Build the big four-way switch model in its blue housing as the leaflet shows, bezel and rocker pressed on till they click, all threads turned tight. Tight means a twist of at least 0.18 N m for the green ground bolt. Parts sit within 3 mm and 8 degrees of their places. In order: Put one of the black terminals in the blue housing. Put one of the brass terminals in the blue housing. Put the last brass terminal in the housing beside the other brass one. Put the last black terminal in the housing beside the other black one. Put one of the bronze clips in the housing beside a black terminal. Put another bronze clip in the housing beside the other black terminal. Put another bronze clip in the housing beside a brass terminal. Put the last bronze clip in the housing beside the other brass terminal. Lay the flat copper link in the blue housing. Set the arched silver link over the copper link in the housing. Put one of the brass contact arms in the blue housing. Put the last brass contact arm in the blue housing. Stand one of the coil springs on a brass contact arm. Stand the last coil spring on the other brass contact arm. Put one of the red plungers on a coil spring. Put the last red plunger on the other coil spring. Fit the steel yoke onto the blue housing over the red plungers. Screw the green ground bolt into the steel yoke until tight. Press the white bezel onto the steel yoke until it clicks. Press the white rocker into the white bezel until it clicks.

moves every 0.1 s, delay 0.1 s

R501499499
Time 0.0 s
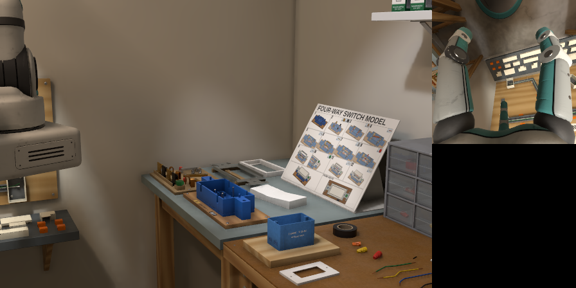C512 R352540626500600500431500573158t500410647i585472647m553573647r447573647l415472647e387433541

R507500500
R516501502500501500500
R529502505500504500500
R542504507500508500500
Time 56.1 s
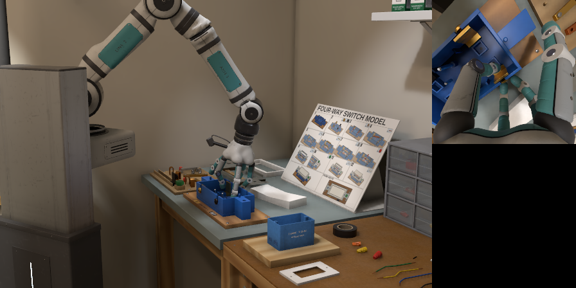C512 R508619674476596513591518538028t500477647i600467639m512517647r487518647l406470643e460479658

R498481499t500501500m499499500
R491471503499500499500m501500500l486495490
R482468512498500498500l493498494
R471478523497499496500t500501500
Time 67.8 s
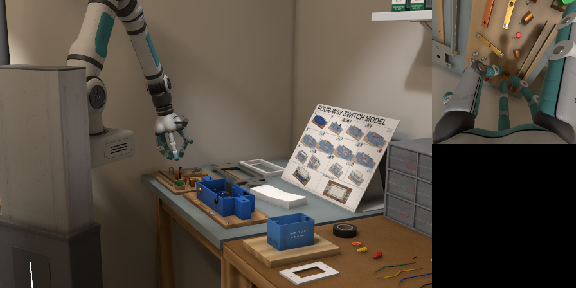C512 R458609743521598502404520518022t500481646i613464629m511515646r489515646l389464631e418466686

R493516511
R499512502
hold
hold
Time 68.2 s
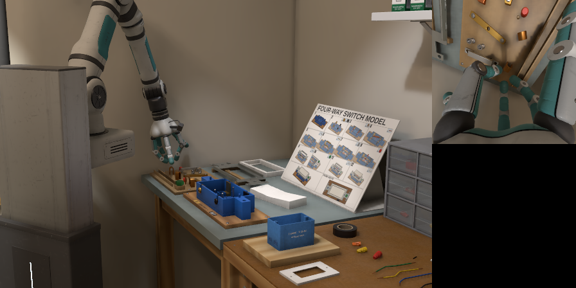C512 R456613747520598503404519518022t500481646i613464629m511516646r489515646l389464631e419469691

hold
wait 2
R501499498
R502499497
hold
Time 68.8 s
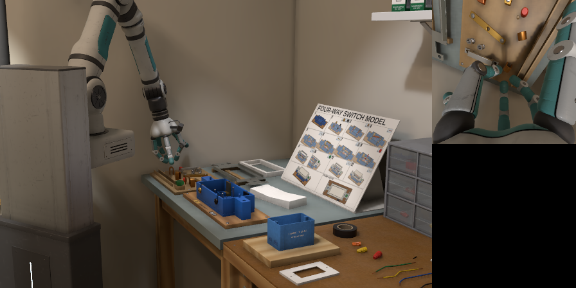C512 R456613746520598503404519519022t500481646i613464629m511516646r489515646l389464631e419469691

hold
hold
R500506498t500498500m501502500r499502500
R500512498
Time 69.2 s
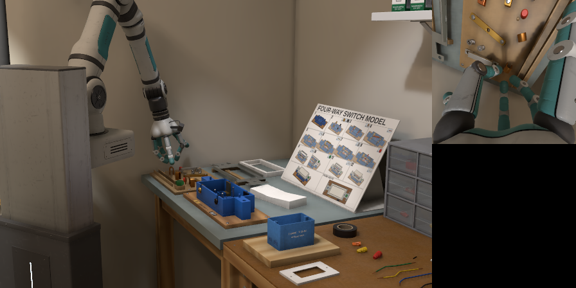C512 R456614746520598503404519519022t500481646i613464629m511516646r489515646l389464631e420469691

R500514498m501501500
R500513498
R500512498
R500509499
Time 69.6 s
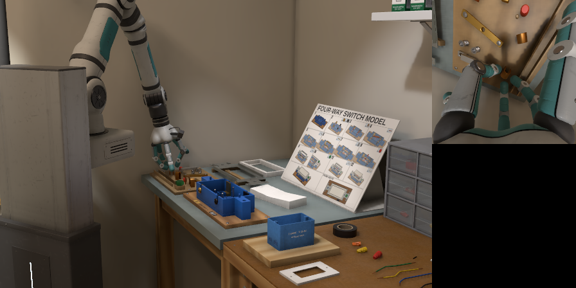C512 R456620746520598503404519519026t500479646i613464629m512517646r488517646l389464631e421471695

R500505499
hold
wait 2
Rt500503500m498498500r502497500
Rt500504500m497497500r503496500
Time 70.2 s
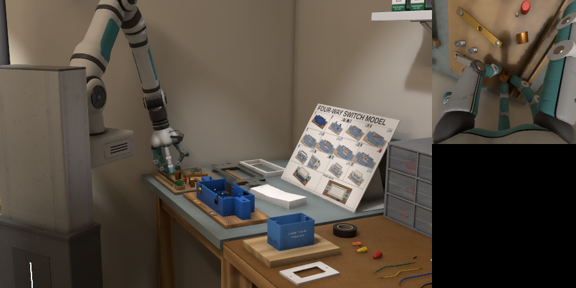C512 R456622746520598503404519519026t500479646i613464629m512517646r488517646l389464631e422473697

Rt500504500m497496500
Rt500504500m497496500r503496500
Rt500504500m497496500r503496500
Rt500504500m497496500r503496500
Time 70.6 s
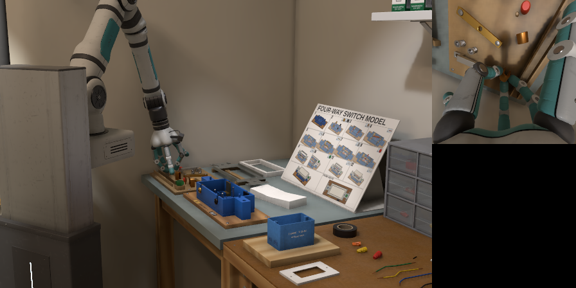C512 R456622746520598503404519519017t500483646i613464629m509514647r491513647l389464631e422473697

Rt500499500m500500499r503495500
Rt500502498m498497498r501498498
Rt500506497i498500502m497495497r503496497l500501500
Rt500508496i494501505l504502503
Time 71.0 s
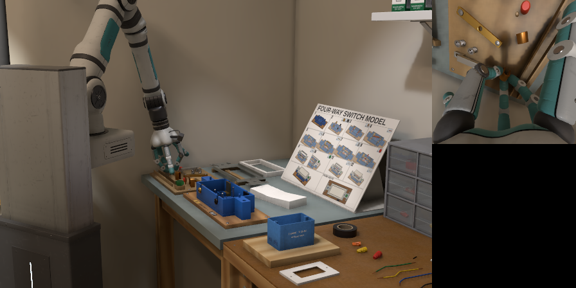C512 R456622746520598503404519519013t500483647i613464629m509513647r493510647l389464631e422473697

Rt500507497i493502506r502498498l506502505
Ri494502505m497495497l505501504
R500494498i494502505m497494497l503501502
R500485498i494502505r503497498l501500501
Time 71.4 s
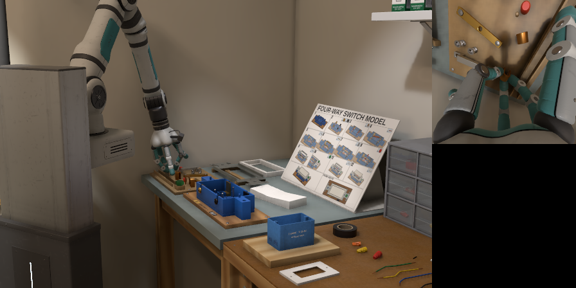C512 R456622746520598503404519519012t500486646i607465635m509513647r493510646l397467638e422473697

R502473495500501500500i494502505l501500500
R505462488500503500500i496501503m496493496
R511464477500508501500r503498498l499500500
R518478462500514502500t500506497
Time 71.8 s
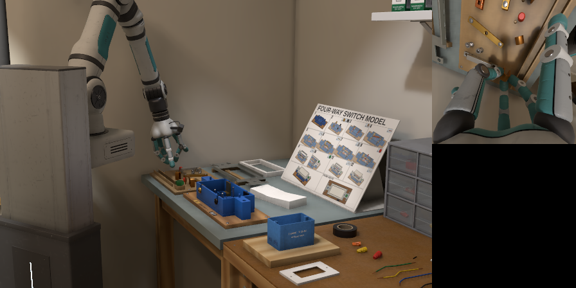C512 R457611744520598503404519521011t500486646i601467640m509513647r493510646l402468641e419467688

R523492454499517503500t500507496m495492495r503497497
R524498451499519503500l500500499
R523499451499520502500r503497498l503501502
R523499451498520502500l504501503
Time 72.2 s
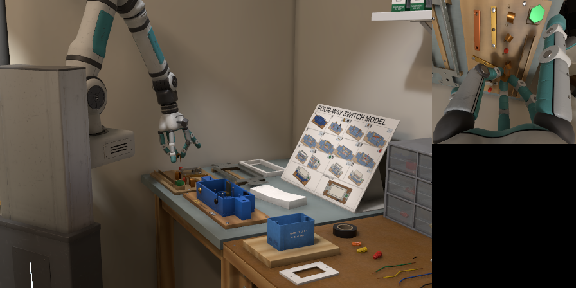C512 R466606726516599498411516543011t500486646i600467640m509512647r493510645l401468640e420463677

R523499450498521502500l506502503
R523500450498521501500m496491495r504497498l502500501
R523500451498520501500l499500499
R523499451497520500500l501500500
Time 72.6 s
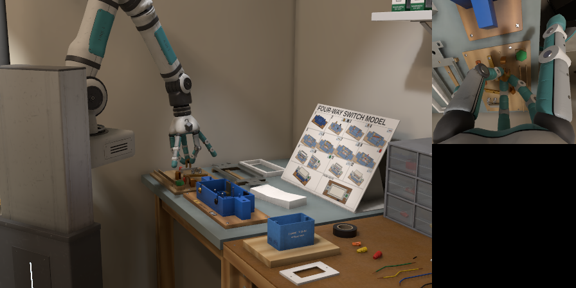C512 R475606704512599492428514568011t500486646i600467640m509512647r493510646l406470643e423461670

R523499451497520500500
R523500451497520500500
R523500451496520500500m495492495r503498498l503501502
R523499451496521499500
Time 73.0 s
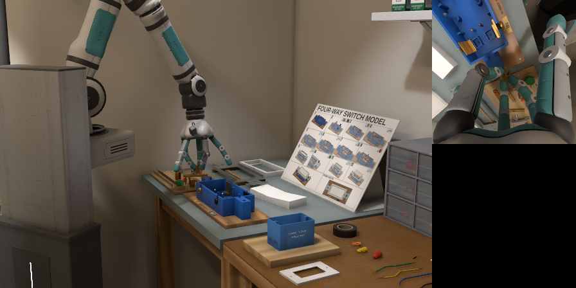C512 R485606683507599486451516586011t500486646i600467640m509512647r494510646l407470643e428462664

R523499451496521498500
R524499451495520498500
R524500451495519499500l499500499
R524500451495519498500
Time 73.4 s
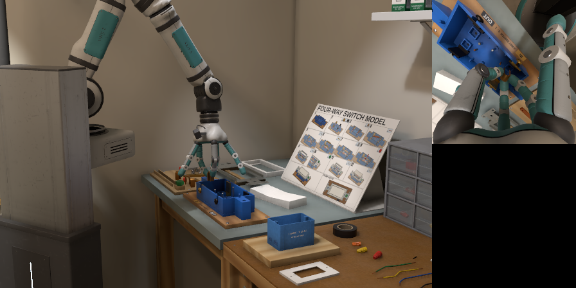C512 R495606662503598479479521596011t500486646i600467640m509512647r493510646l409470645e434463659

R522504453496518498500
R520509458496513498500m494491494l502500500
R514515470497508499500
R506520487
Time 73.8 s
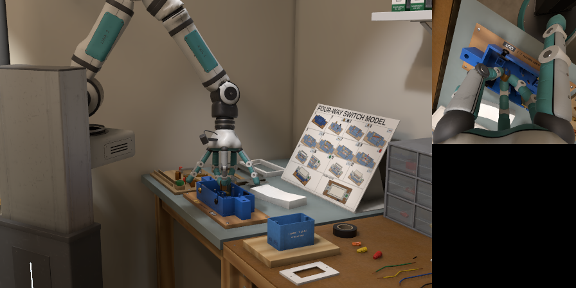C512 R504608642498597475504526597011t500486646i600467640m509512647r493510646l409470644e443467653

R502517498499501499500
R500508501
hold
hold
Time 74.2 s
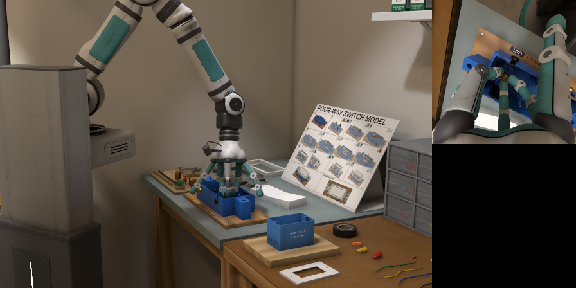C512 R506614639498596473508527596011t500486646i600467640m509512647r493510646l411471645e449470653

Rt501507496r502499499l500501501
hold
R498500500
hold
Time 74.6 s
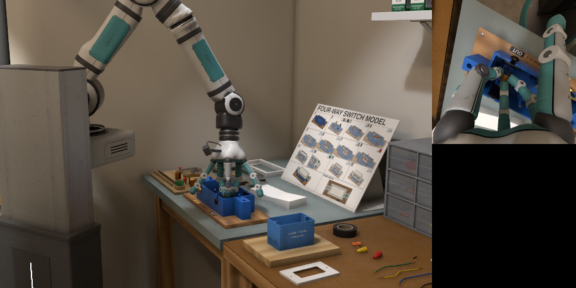C512 R506614639498596473507527596011t500486646i600467640m509512647r493510646l410471645e449470653

hold
R499499501
hold
R499499500
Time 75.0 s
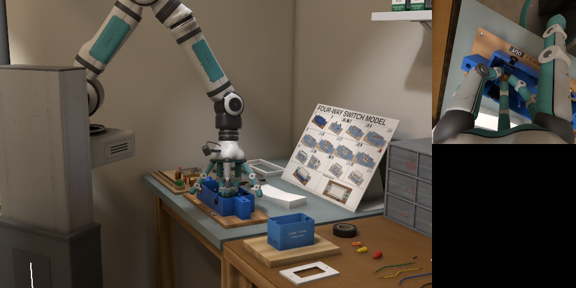C512 R506614639498596473507527596011t500486646i600467640m509512647r493510646l411471646e449470653

R499501499500498501500
R499504499501495502500
R500506499501495502500
R500504500501497501500
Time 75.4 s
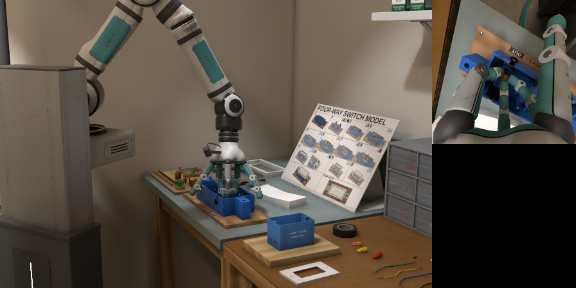C512 R506616639498596474502526596011t500486646i600467640m509512647r493510646l411471646e450471652

R499502500t501507497m494490494
R499500501
R500500502
hold
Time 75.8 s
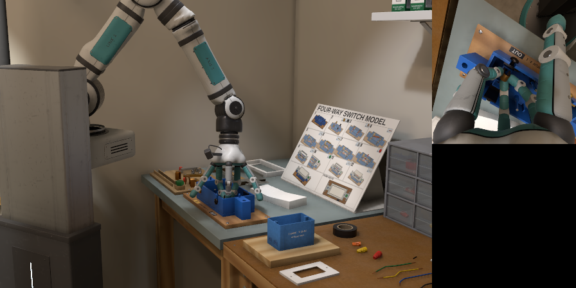C512 R506617639498597474501526597011t500486646i600467640m509512647r493510646l411471646e450472652

R500501500501500500500
R499501499503500500500
R499502498505500499500
R498502496507500498500
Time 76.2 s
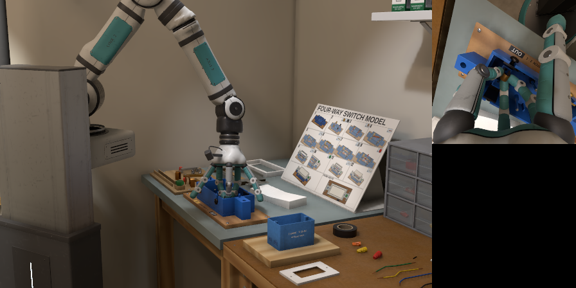C512 R506617639498597477501523597011t500486646i600467640m508512647r493510646l411471646e451472652

R498502496507500498500
hold
hold
hold
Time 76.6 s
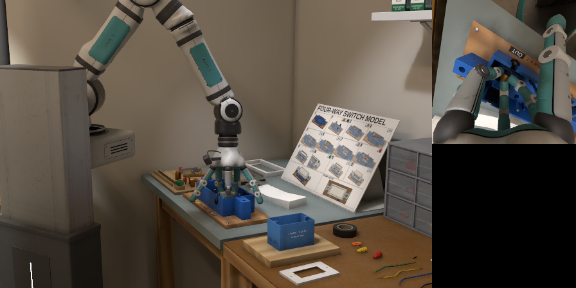C512 R506618638500599484501516599011t500486646i600467640m508512647r493510646l411471646e450471649

Rt501508496r502500500
Rt501506497m495492495r501500500
R499500500t500502499m498497499
Rt500499500m501500500r500500499
Rm501500500
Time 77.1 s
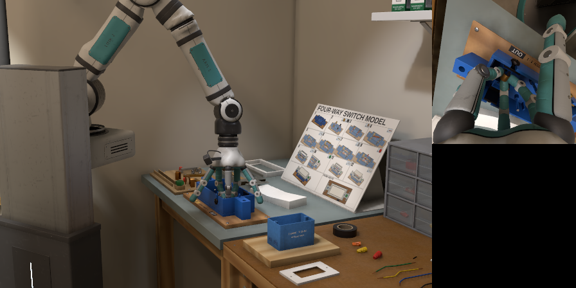C512 R506618638500599484501516599012t500486647i600467640m509513647r493511647l411471646e450471649

Rt500499500m501500500r499501500
Rt500499500m500501499
Rt500497500m501502499r498502500
hold
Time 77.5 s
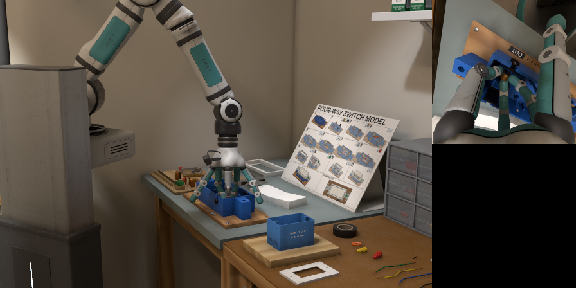C512 R506618638500599484501516599015t500484647i600467640m510514647r492511646l411471646e450471649

R499498500i505498496r498503500l490497495
R499490500i509497493l487495492
R499481502500501500500l487495492
R495472510501504500500i505499496l489496492
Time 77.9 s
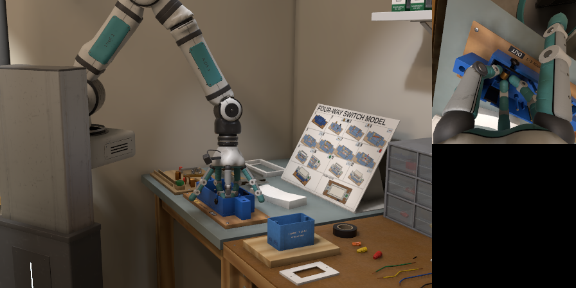C512 R506617638500599484501516599020t500481647i602466638m511515646r490514646l404469642e449470649

R490469521501508500500i504499496l489497492
R485478534501515501500i505499496r499501500l491497493
R481492543502521501500l494498494
R480499547503524501500i504499497
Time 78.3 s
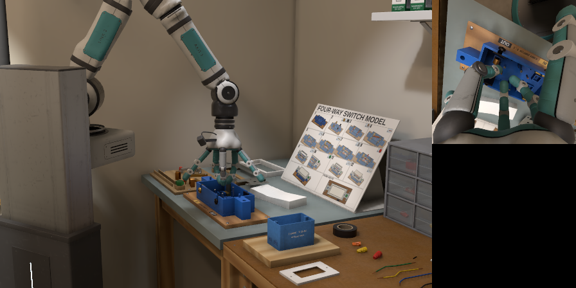C512 R502606647498599485514515598021t500481647i609464633m511515646r490514646l391465632e439465653

R479500548503525501500l497499497
R479500548502525502500
R479500547502525502500l496499496
R479500547502525502500l497499497
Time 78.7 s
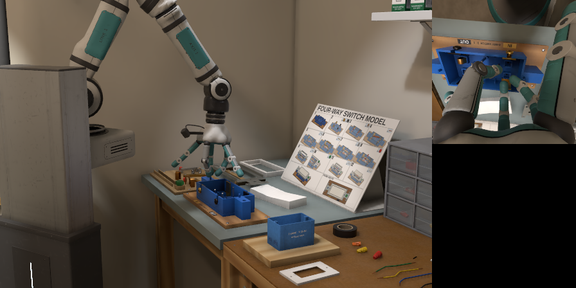C512 R493606668492599490548513587021t500481647i612464630m511515646r489515646l390464631e436464659

R480500547501525502500
R480500548501525503500l497499497
R480500548501525503500
R480500547500525503500i502499498
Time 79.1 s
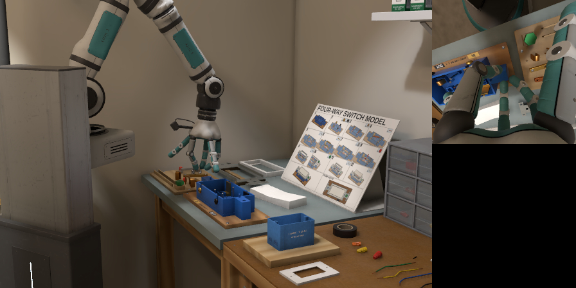C512 R484606689486599494576514564021t500481647i611464631m511515646r489515646l389464631e434464666

R480501546500524504500
R481506543500521504500
R484512537500517503500i500500499
R491517522501510502500
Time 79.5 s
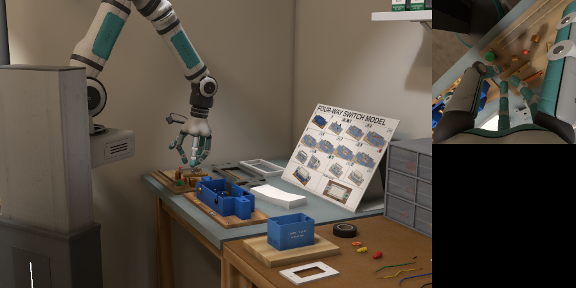C512 R475607709481598499592519534021t500481647i613463629m511515646r489515646l389464631e434466673

R497519507
R500512499
R500504498i500500501
hold
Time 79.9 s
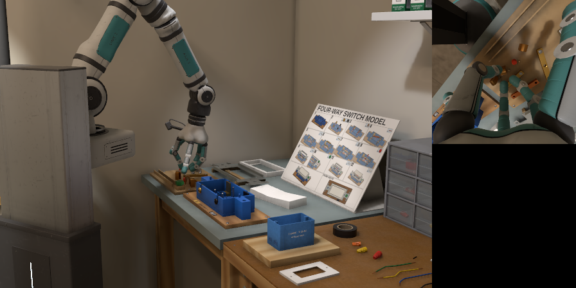C512 R473613715479598501594520526021t500481647i612463629m511515646r489515646l389464631e438470678

Ri500500501
R500500499t500498500m501501500r499501500
R500506498m502502500r499502500
R500511498500501499500i501500499
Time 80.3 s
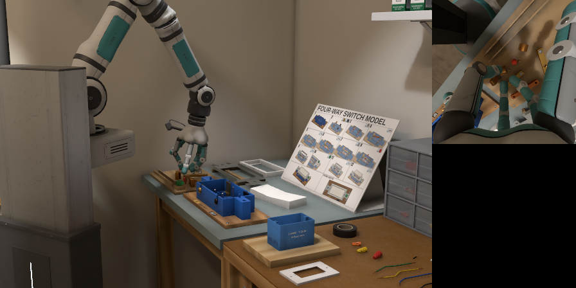C512 R473614715479598501594520526022t500481647i612463630m511515646r489515646l389464630e438470678

R500514498m501501500
R500513499500500500500
R500512499
R500509499
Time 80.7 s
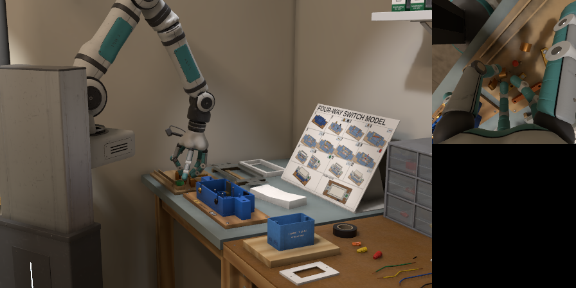C512 R473620715479598501595520525025t500479647i611464631m512517646r488517646l388464630e443473681

R500505499
hold
hold
hold
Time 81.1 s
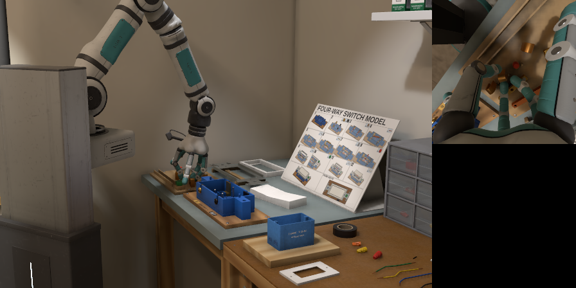C512 R473622715479598501595520525025t500479647i611464631m512517646r488517646l388464630e443474682

R499499499
hold
R499499498
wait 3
Rt500504500m498497500r501498500l499500499
Rt500505500m497496500r502497500
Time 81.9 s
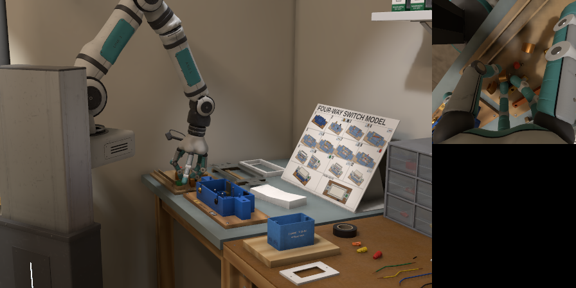C512 R473622714479598501595520525025t500479647i611464631m512517646r488517646l388464630e443474682

Rt500505500r502497500
Rt500505500m497496500r502496500l498499498
Rt500505500m497496500r502496500
Rt500506500m497496500r503496500
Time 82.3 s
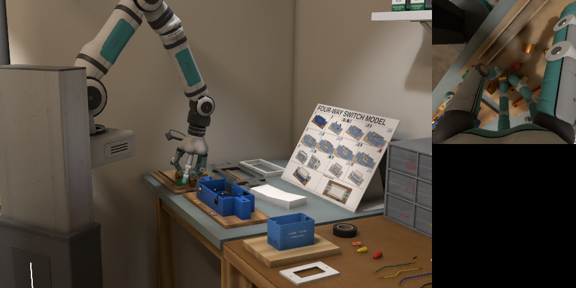C512 R473622714479598501595520525017t500485647i611464631m510513647r490514646l389464631e443474682

Rt500502498m499499499r501499499
Rt500505496i500500499m498497497r503497497l501500500
Rt500508494i497501503m496494495r504494495l504501503
Rt500509495i494502505l507502506
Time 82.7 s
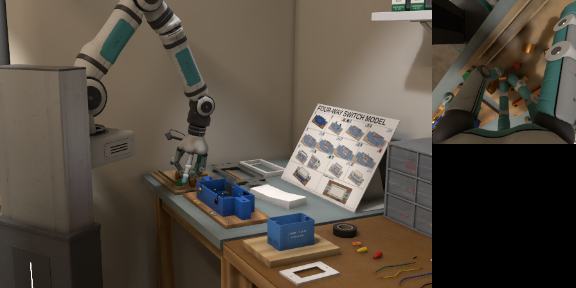C512 R473622714479598501595520525014t500486647i611464631m509512647r490514647l389464631e443474682

Ri494502505m496496497r505493496l506502505
Rt500507497i494502505l504502503
R500493499i494502505l503501502
R500483499
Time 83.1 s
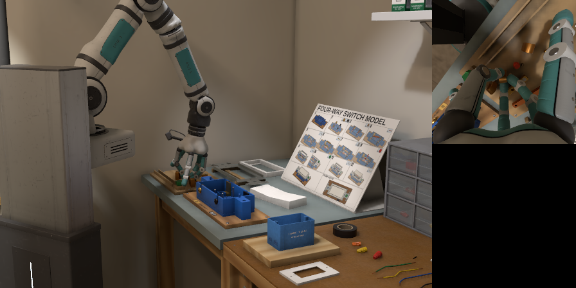C512 R473622714479598501595520525012t500488646i603466637m508510645r490514647l399467639e443473681

R501471496501496499500
R504458491501490498500m495498498r506492495l498499499
R510460479501480496500
R518474465502469494500
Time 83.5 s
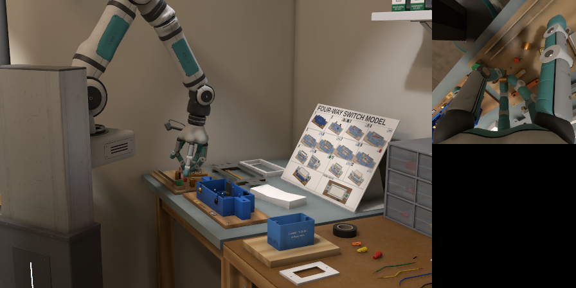C512 R474610713481598501593518532012t500488646i600468640m508510645r490514647l403468642e436468676

R524488455502462494500
R527496451501460494500
R527499450499459494500
R526500450498459494500m495499498r507491494
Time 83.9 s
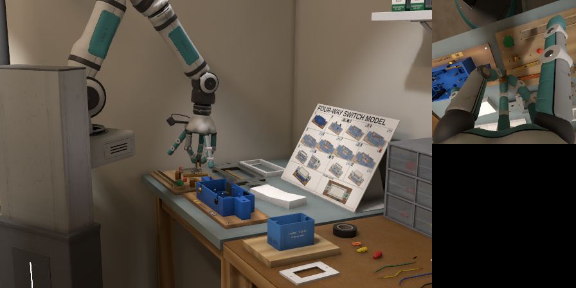C512 R483603695490599497566509575012t500488646i600468640m507510646r489514647l400467640e431463666

R526500450497459495500
R526500450496460495500
R526500450494460496500
R526500450493459496500
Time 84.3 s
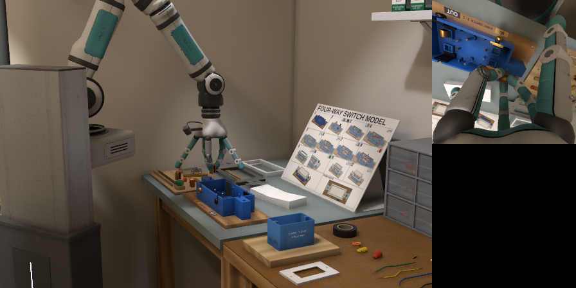C512 R495603674502600491512508599012t500488646i600468640m507511646r489514647l400467640e432462660

R526500450492459497500
R526500450491460497500
R524506455491464498500
R519516464492471499500t499505497m496499499r509491494
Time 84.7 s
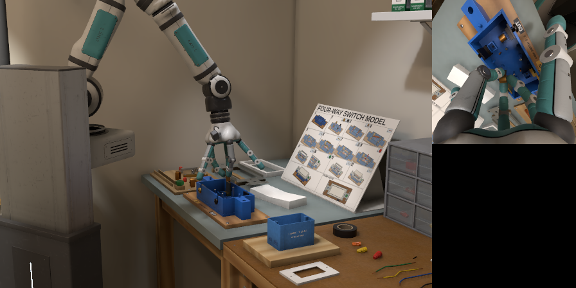C512 R508603650515598485449520583012t500488646i600468640m507511646r489514647l400467640e436464653

R512523477494480499500
R506525490497490499500
R501519498
R499509500499500499500
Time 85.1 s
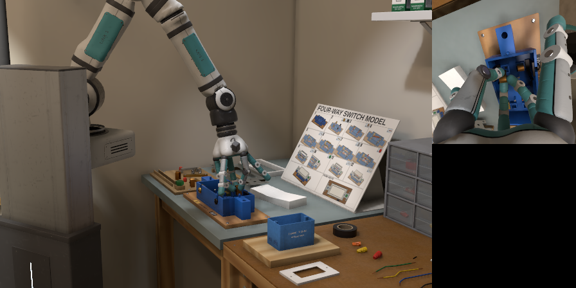C512 R513613642519597483430525567012t500488646i600468640m507511646r490514647l400467640e445468651

hold
hold
Rt499505497r509491493
R500499499502499501500
